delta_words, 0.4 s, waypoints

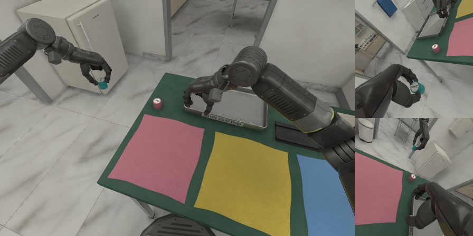R 68 415 376, 0 100 -1, -78 0 63, 52, tips 15 13 124, 24 80 125, 6 81 125, -10 40 66, -22 39 60. L -300 408 512, 0 100 0, -85 0 -53, 25, tips 14 -26 124, 24 -66 126, 7 -65 125, -10 -42 56, -22 -42 51. Base. Head 6 49. Camera 516, 0 78 62, 100 0 0

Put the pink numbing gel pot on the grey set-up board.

R left 67 down 2 away 39 tipaway 0 open 1t500500500i500500500m500500499r500500500l500500500 L left 7 near 6 cw 1 close 15t502486496i499509498m500506498r500500501l500500500 B500500500 E501500
